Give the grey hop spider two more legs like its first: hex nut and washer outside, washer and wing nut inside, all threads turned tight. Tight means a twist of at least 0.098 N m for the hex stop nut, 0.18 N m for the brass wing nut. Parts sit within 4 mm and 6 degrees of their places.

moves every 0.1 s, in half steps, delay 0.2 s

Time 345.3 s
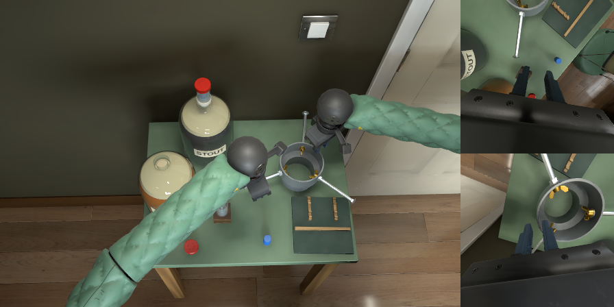C563 R566791402501600500420501440019e685736359 L518772362514599506538500407030e426729265

R499506498
R500508500
R500508500501502502500
R500508500
R500508500
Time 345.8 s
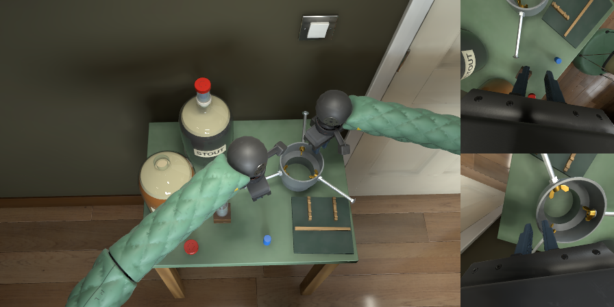C563 R565793402501600500420500440019e685737359 L518772362514599506538500407030e426729265

R501508498
R501508498
R501508498
R502508499
R504508499
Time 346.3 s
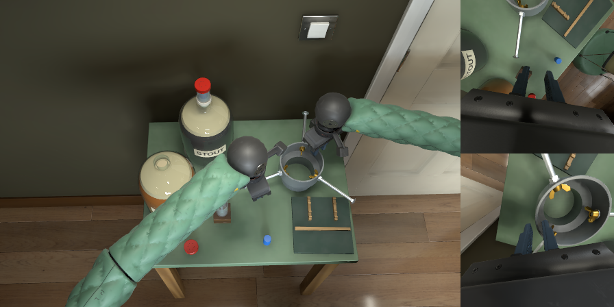C563 R565796402500600500419500441019e685739359 L518772362514599506538500407030e426729265

R503508497
R501508498
R501506498
hold
hold
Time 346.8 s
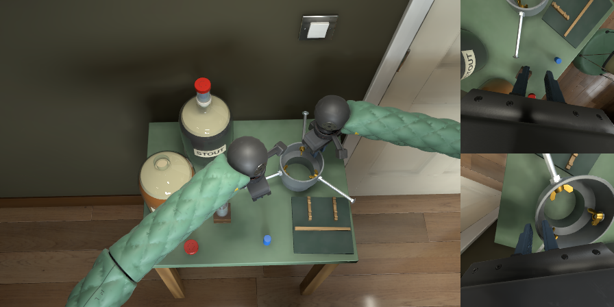C563 R565799402500600500419500441019e685740359 L518772362514599506538500407030e426729265

R502496499500500500481
hold
hold
hold
hold
hold
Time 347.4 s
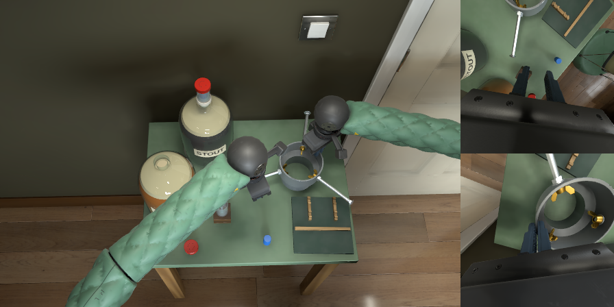C563 R565799402500600500420500441005e685741359 L518772362514599506538500407030e426729265

R505496496500506500500
R509494495500514500500
R514494492500528500500
R517494489500540500500
R517494487500550500500
R512492484500554500500
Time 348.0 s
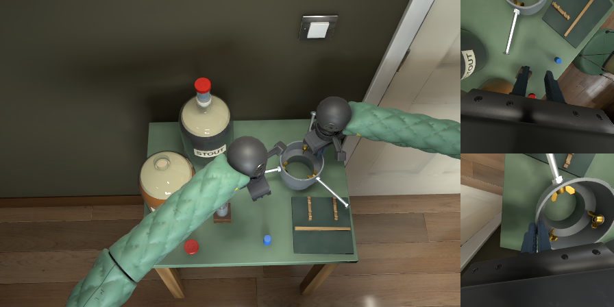C563 R567799401500600500412500453005e686741359 L518772362514599506538500407030e426729265

R503494482500558500500
R494494481501558502500e488504501
R486494481501556502500e480502504
R480494481500556500500
R469496480499556502500
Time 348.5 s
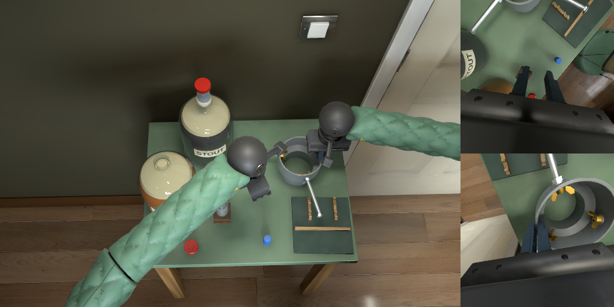C563 R567799397501600500400501502005e688741359 L518772362514599506538500407030e426728265

R462496484500556500500
R458498485501552502500
R461498487501544502500
R472498491500530500500
R483498492500518500500
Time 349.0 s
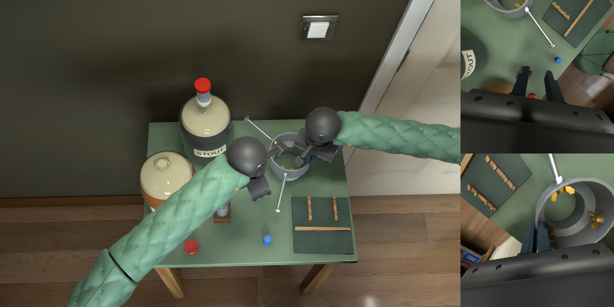C563 R558799393500600500413500549005e681741360 L518772362514599506538500407030e427729265

R495498497500508500500
R499498498500502500515
hold
hold
hold
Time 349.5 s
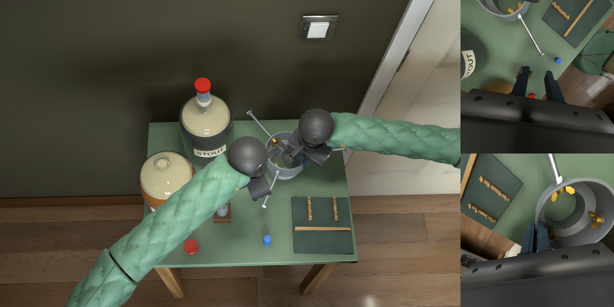C563 R555799392500600500419500559008e677742360 L519772362514599506538500407030e427729265

R504496499
hold
hold
hold
R501488498
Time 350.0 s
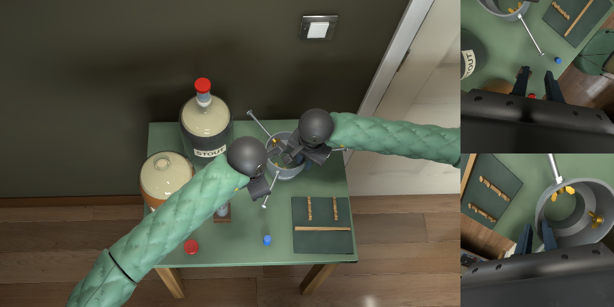C563 R555799392501600500419501559020e677741360 L518772362514599506538500407030e427729265

R501474498
R505448494
R511426486500500500511
R518402476
R523392466
R529396458
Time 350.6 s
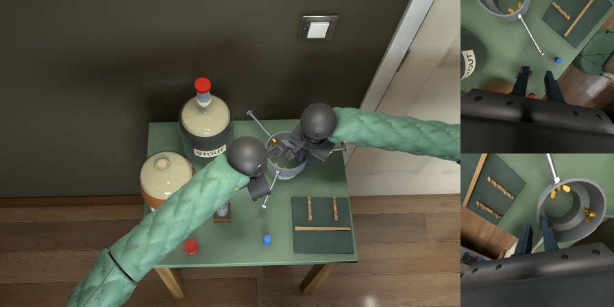C563 R555790391501600500419501559020e678737360 L518772362514599506538500407030e427729265

R532418453
R533446455
R529470458501500502500
R525488470
R515494481
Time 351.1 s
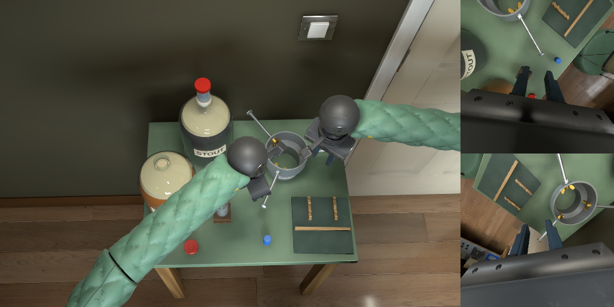C563 R562767381500600500419500559031e686726359 L518772361514599506538500407030e427729265

R507498490
L501496498
hold
hold
hold
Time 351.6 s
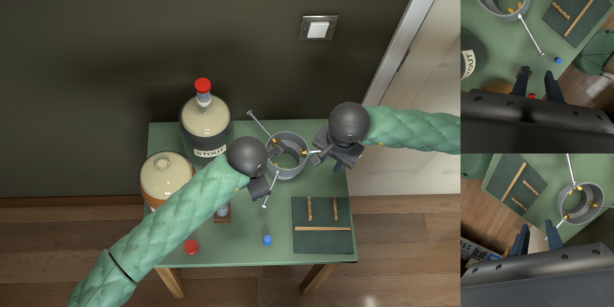C563 R565766377500600501419499559031e690726358 L518772362514599506538500407030e427729265

hold
hold
hold
hold
hold
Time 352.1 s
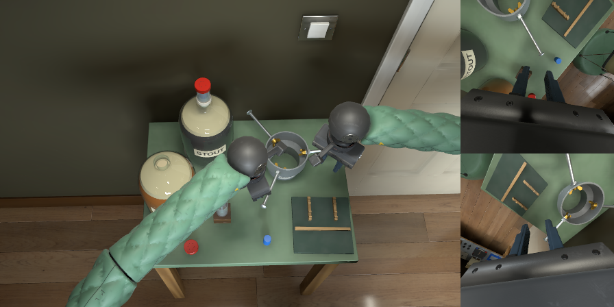C563 R565766377500600501419499559031e690726358 L518772362514599506538500407030e427729265

hold
hold
hold
hold
hold
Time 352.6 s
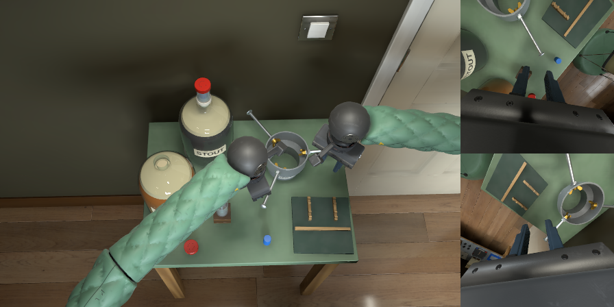C563 R565766377500600501419499559031e690726358 L518772362514599506538500407030e427729265

done
